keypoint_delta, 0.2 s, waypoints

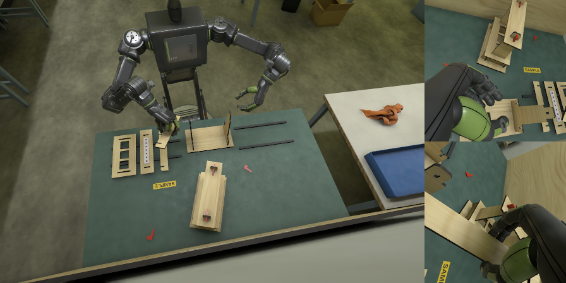R -164 754 423, -5 90 -42, 99 -1 -14, 36, tips 15 23 124, 23 73 125, 7 73 125, -10 42 56, -22 41 51. L 148 698 549, -83 55 6, -21 -41 89, 23, tips 15 -28 124, 21 -66 125, 4 -66 125, -13 -67 121, -28 -69 109. Base. Camera 1050, 4 89 45, 100 -4 0

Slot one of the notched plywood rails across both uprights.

R517468514518491480487487481t501510498i499495499m500495499r499500500l501500500 L488496499502501506504506499t500501500i500500500m500500500r500500500l500500500 B500500500
